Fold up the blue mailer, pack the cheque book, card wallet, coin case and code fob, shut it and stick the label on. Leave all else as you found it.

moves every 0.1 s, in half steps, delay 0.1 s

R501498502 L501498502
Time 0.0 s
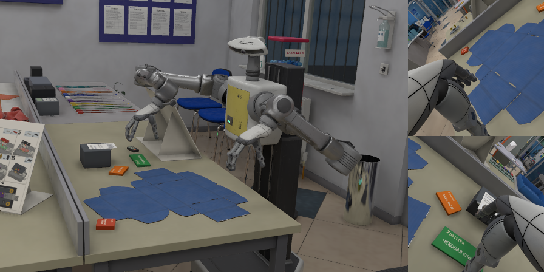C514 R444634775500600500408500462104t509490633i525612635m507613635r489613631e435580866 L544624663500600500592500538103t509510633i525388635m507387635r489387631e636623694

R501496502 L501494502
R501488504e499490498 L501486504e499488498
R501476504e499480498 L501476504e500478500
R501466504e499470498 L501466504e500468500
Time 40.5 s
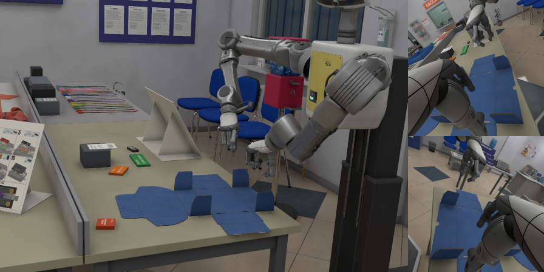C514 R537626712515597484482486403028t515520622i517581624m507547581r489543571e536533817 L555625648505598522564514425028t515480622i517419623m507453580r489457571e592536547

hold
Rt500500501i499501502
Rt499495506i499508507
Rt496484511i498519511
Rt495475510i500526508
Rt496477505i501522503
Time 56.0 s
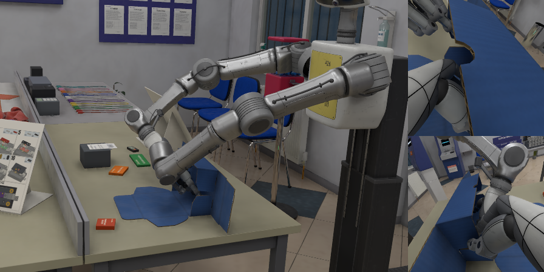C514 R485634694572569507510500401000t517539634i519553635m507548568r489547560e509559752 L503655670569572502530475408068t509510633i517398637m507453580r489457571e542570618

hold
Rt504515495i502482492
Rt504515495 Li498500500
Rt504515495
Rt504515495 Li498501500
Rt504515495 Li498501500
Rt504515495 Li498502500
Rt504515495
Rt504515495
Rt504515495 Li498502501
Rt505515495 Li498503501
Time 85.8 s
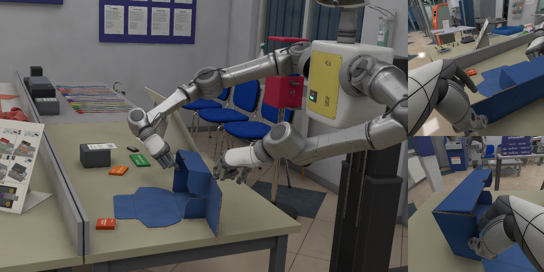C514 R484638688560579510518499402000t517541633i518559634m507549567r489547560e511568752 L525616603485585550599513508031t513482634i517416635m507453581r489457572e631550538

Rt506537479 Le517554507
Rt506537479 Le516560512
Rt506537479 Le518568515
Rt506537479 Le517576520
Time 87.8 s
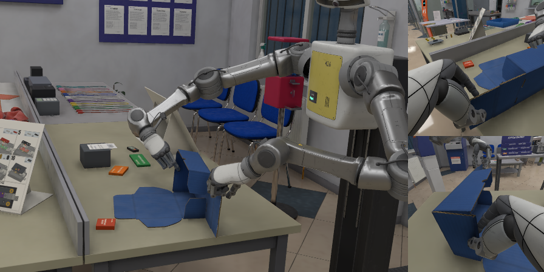C514 R484638688560579510518499402000t517541633i518559634m507549568r489547560e511568753 L520628601494585552600506502014t515471634i516429635m507453580r489457572e634591551

Rt505537479 Lt500497500i500505500
Rt505537479 L492498502500506500500t501496500i501505500
Rt505537479 L471498501501520497500i501505500
Rt505537479 L451496499501532497500t501496500i501505500
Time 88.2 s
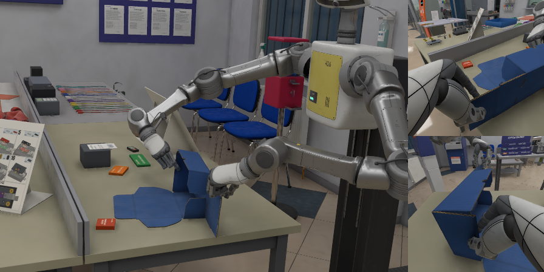C514 R484638688560579510518499402000t517541633i518559634m507549568r489547560e511569753 L519628601495585552600506500008t515468634i517434636m507453580r489457572e633590551

Rt505536480i507467480 L443494499502536499500t500497500i500505500
Rt505535481i507467481 L443492506502534499500t500501500i500505500
Rt505537479i507465479 L445492511502534499500i500505500
Rt505537479 L448494515502536499500i501505500
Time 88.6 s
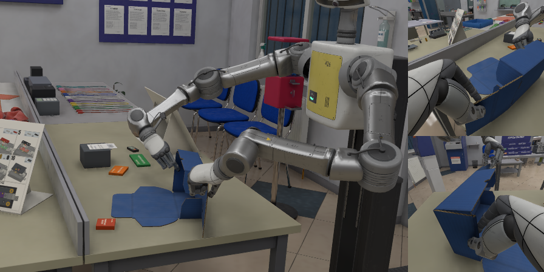C514 R484638688560579510518499402000t517541633i518559634m507549568r489547560e511568753 L508627601509584553597505475003t516466634i517440636m507453580r489457572e615585550

Rt505537479 L448494521501536497500t501494499i501504498m500500499r500500499
Rt505537479i507465479 L450494529501536497500t502485496i502510495m500500497r500500497
Rt505537479 L452494534499536498500t502478494i503515492m500500496
Rt505538479 L455494536499536498500t502480493i503515493r500500497
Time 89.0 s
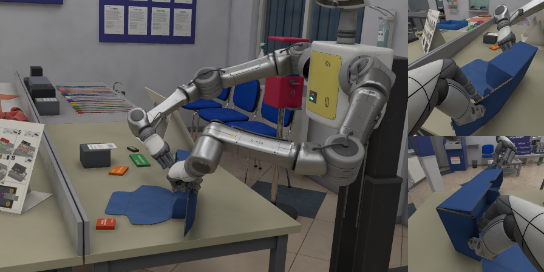C514 R484638688560579510517499402000t517541633i518559634m507549568r489547560e511568753 L496627606527582550585504447000t516463633i519447633m507453579r489457570e593584558

Rt505538479 L458494539501534497500t501482494m500500497r500500497
Rt505538479 L462496544501534497500t501482494m500500497r500500497
Rt505538479 L465498549499536496500t502482493m500500497r500500497
Rt505538479 L468498552499536496500t502481493m500500497r500499497
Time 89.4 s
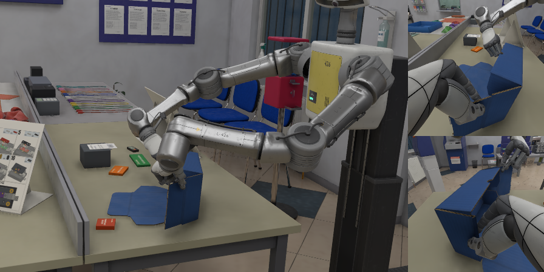C514 R484638688560579510518499402000t517541633i518559634m507549568r489547560e511568753 L487626613541581542567504426000t516463634i519449633m507453575r489456567e572581571

Rt505538479 L473498555499536496500t502481493m500500497r500499497
Rt505538479 L480498550499532496500t501481493m500500497r500499497e405440615
Rt505538479 L486494540497524499500t501481493m500500497r500499497e420442612
Rt505538479 L495492529497516499500t501481493m500500497e439462612
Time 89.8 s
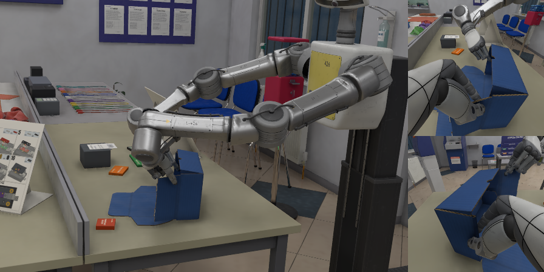C514 R483638688560579510518499402000t517541633i518559634m507549568r489547560e511568753 L482626623552580530547502412000t516463633i519449633m507453571r489454563e551571592

Rt505538479 L507498523499510498500t501481493m500499498r500499498e462484586
Rt505538479 Lt501481493m500499498e484494543
Rt505538479 L514500504497500499500t501481493m500499499
Rt505538479 Lt501481493
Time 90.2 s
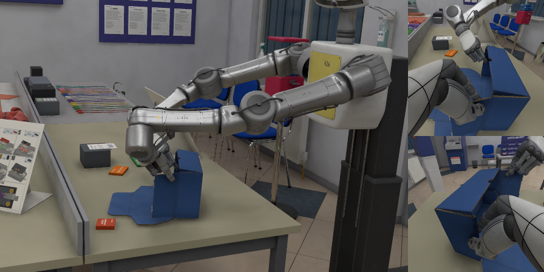C514 R484638689560579510518499402000t517541633i518559634m507549568r489547560e511568753 L481626627555580526540502409000t517462633i519449633m507452568r489453560e544567607

Rt505538479 Lt501482493
Rt505538479 L509496501t501482493
Rt505538479 L509496501t501484495i502511495
Rt505538479 L505496490500492500500t500493498i501505498
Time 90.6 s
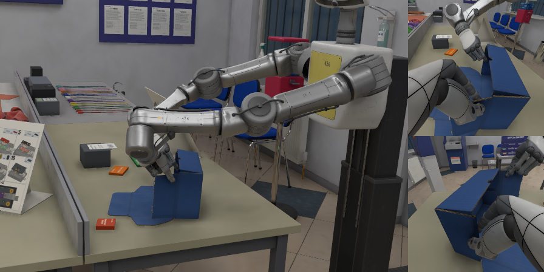C514 R484638688560579510518499402000t517541633i518559634m507549568r489547560e511568753 L481626626555580525540501409000t517462633i519448633m507452568r489453560e544568607

Rt505538479 L502498472501486502500t500501500i500499500
Rt505538479 L500498456501478504500
Rt505538479 L501496445499470504500i500499500
Rt505538478 L513498443499466504500t500500499i500499500
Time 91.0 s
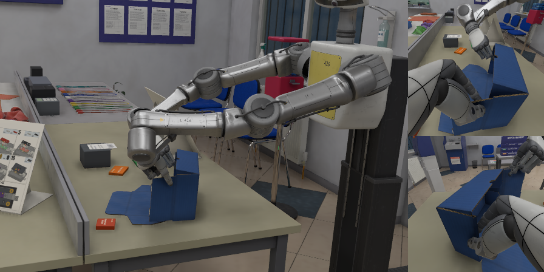C514 R484638688560579510517499402000t517541633i518559634m507549568r489547560e511568753 L479626619550581532551502414000t516465634i519447633m507452568r489453560e546568603

Rt505538478 L528496449499466504500t500501500i500497500
Rt505538479 L538496456501466504500t499506500i498490500m500500502r500501502
Rt505538479 L540494460501466504500t498510500i498483501m500503504r500501505e586554435
Rt505538479 L533478466501480502500t498512501i498481502m500501508r500501506
